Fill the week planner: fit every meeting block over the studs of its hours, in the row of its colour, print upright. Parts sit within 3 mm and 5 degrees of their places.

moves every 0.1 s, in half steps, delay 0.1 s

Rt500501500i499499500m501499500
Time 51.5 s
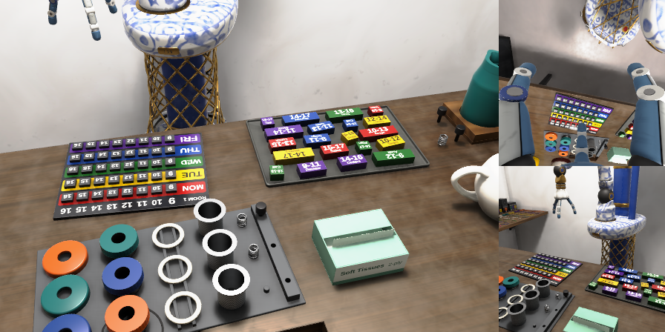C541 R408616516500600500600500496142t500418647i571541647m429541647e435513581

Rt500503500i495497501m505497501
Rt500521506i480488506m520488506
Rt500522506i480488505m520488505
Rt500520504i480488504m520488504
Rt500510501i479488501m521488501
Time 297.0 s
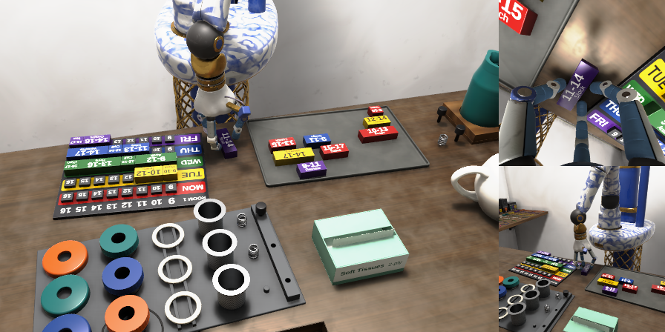C541 R486666467509600503405509469039t500464647i520512647m480511647e498535506

R500504500
R500502500
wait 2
Rt500504500i497498500m504498500
hold
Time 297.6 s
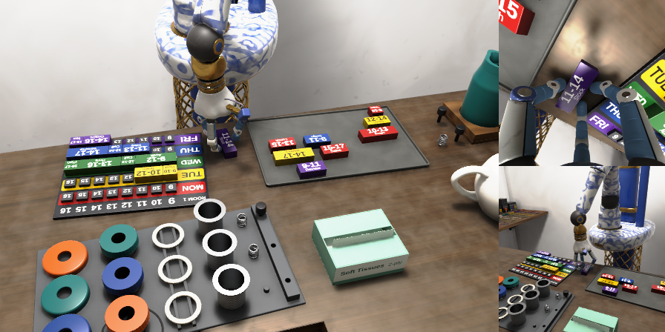C541 R486667467509600503405509469039t500464647i520512647m480511647e497536505

hold
Rm502499499
Rt500503499i497498499m502498498
Rt500504499i496497499m503497498
Rt500505498i496497498
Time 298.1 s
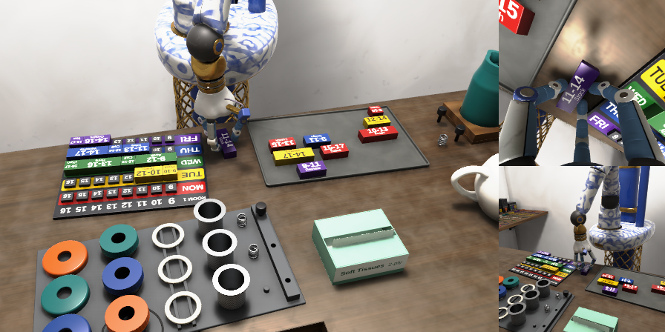C541 R486667467509600503405509469033t500467647i517510647m483510647e497536505

Rt500506498i496496498
Rt500506498i497496498m501497499
Rt500506499i498496499m500497500
hold
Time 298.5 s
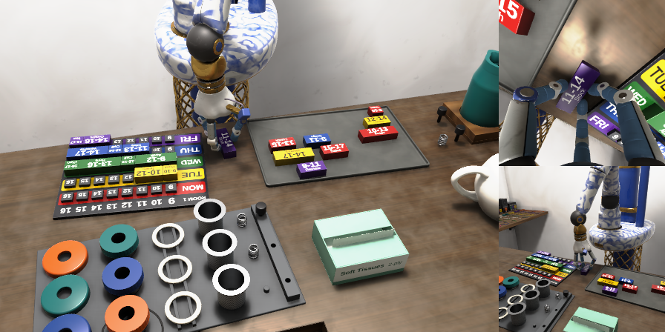C541 R486667467509600503405509469030t500468646i515510646m484510646e497536505

hold
R500488500
R500476500500502500500
R495462496500506500500
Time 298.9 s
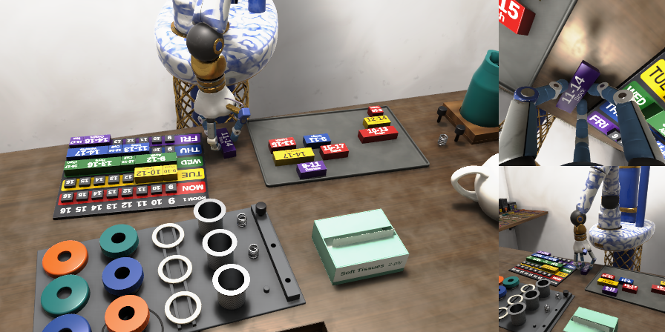C541 R486667467509600503405509469030t500468647i516510647m484510647e497535506

R489454491502512501500
R470454477500532503500
R448460462499554502500
R431468462500570500500
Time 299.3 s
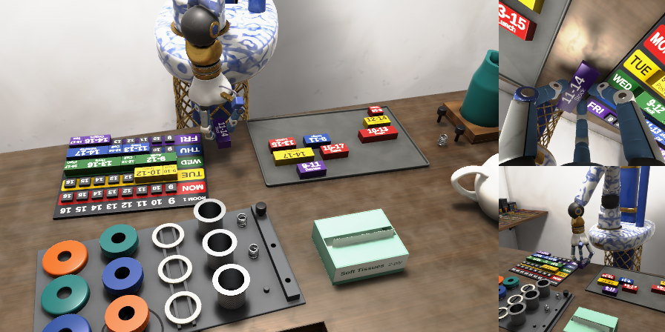C541 R482657465509600501402509482030t500468647i515510647m484510647e497531511

R419476467500582500500e495510484
R414486481499586502500e498512480
R412492495499584502500
R410498511500584503500
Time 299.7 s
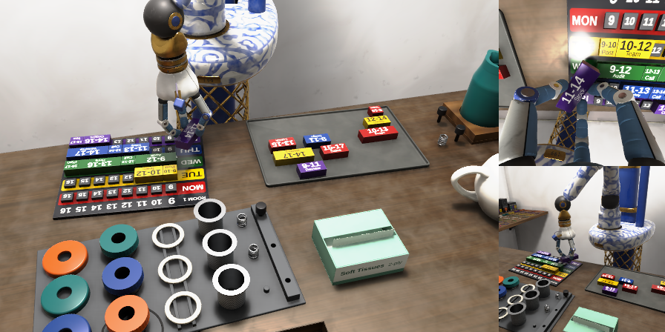C541 R465651458508600496409509541030t500468647i515510647m484510647e495533508

R408506524502584501500
R412516535500580500500
R417522544500574503500
R434524542500558503500
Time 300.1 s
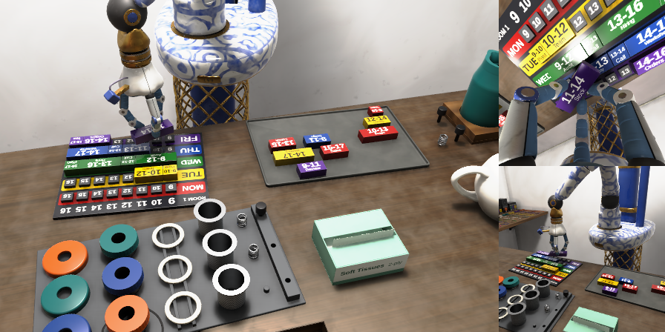C541 R445653463505600493452509587030t500468647i515510647m484510647e490535503

R453524534500540503500e484516478
R473520522502522501500e494516482
R488512509500510500500
R498506503
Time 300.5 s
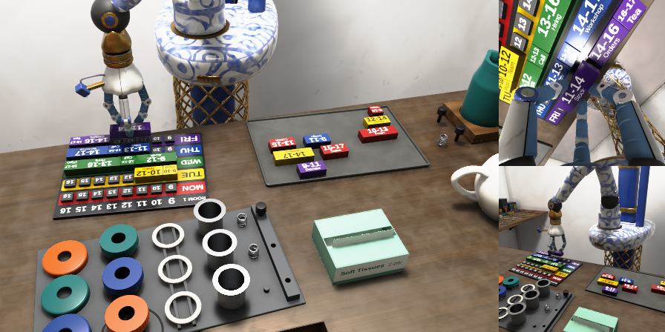C541 R434658471501600492483508598030t500468647i515510647m484510647e487538498

R499504502
R500502500
hold
hold
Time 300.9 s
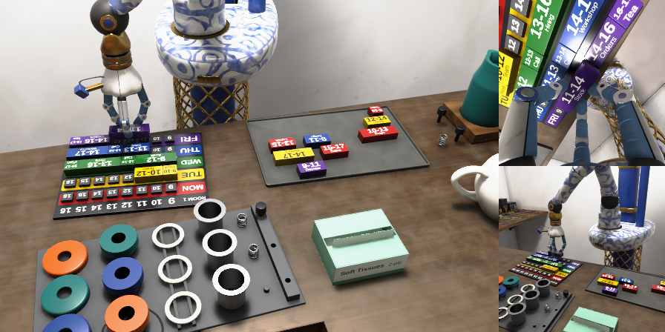C541 R433659471501600492485508599030t500468647i515510647m484510647e486539497

hold
hold
R500506500500498500500
R498512499501498498500
R498514499
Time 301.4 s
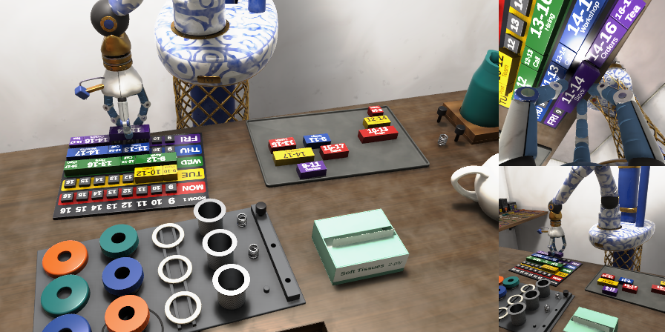C541 R433660471501600492484508598030t500468647i515510647m484510647e486539497

R497512500
R497510500
R500508500
R500506500
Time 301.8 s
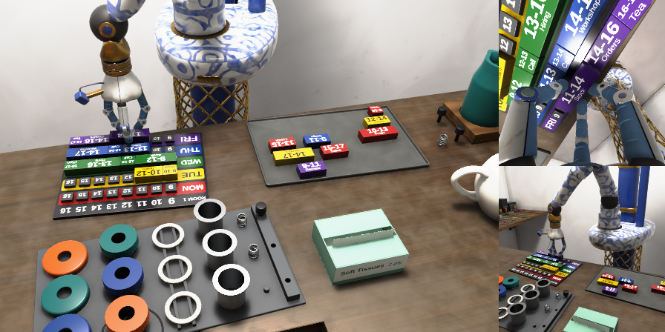C541 R433663471502600493484507598030t500468647i515510647m484510647e484541495

hold
R500502500
hold
hold
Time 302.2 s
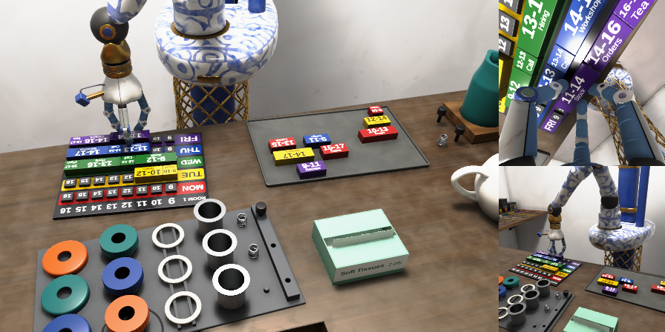C541 R433664471502600493484508598030t500468647i515510647m484510647e484541494

hold
Rt500497500i506503500m497502500
Rt500495500i506504499m496503500
Rt500494500m495503500
Rt500494500i504502500m497501500
Ri500500501m501499500
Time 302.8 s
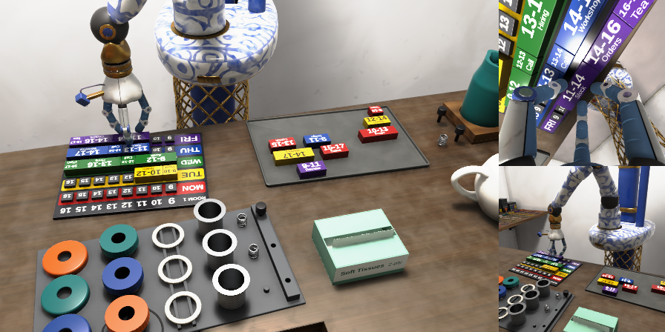C541 R433664471502600493484508598038t500466646i520513646m480512647e484541494

Rt500496501i498499501
Rt500498502i497498500
Rt500500503
Rt500501503i499499500m501499500
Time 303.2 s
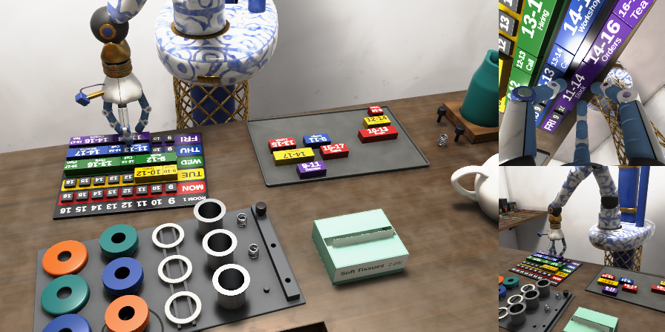C541 R433663471502600492484508598037t500466647i520512647m481511647e484541494

hold
Rt500499500
Rt500498498
R500498500t500496497
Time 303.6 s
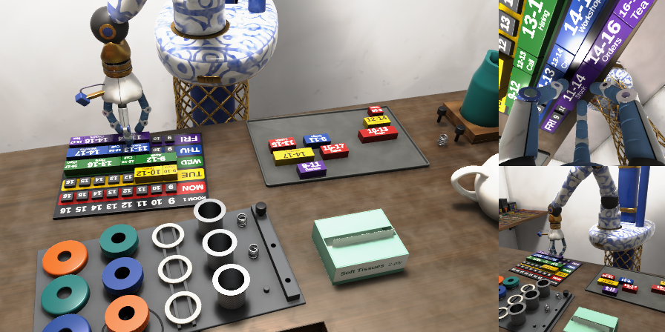C541 R433664471502600492484508598035t500468648i519512647m482511647e484541494

R500486500t500494496
R500474500500498500500t500497498
R506464502500496500500t500500501m499500500
R518460504500490500500m499501500
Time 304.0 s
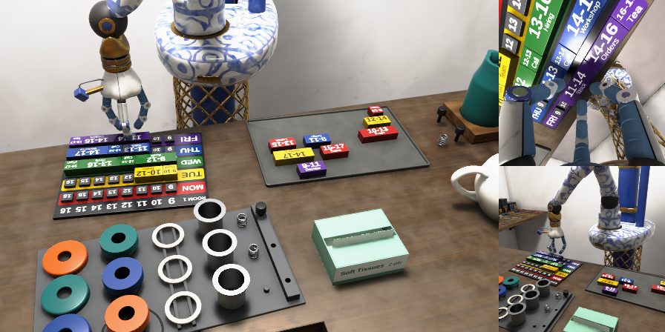C541 R433660471502600492483508598038t500463644i519512647m482510647e485540496

R549470508500470500500i501500500
R583482514502448501500
R611492520502434501500
R627498523503424500500e538470562
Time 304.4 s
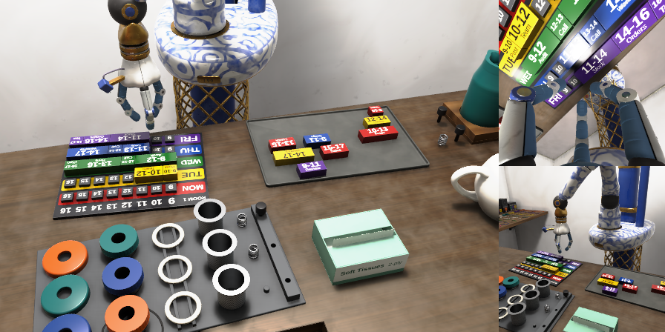C541 R447654473503600493455507589038t500464646i520512647m481511647e490532506

R630500525501420498500e534476560
R631500524501420498500
R631498524501420498500
R631500524500420500500
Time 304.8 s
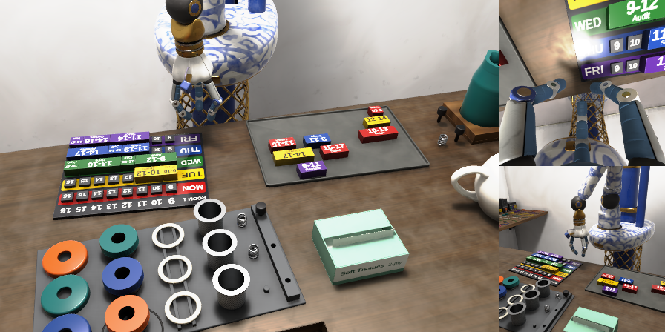C541 R473654478506600496416507554038t500464646i520512647m481511647e498526520

R631500524500420500500
R631500524501420498500
R634498523501420498500
R631498524501422498500
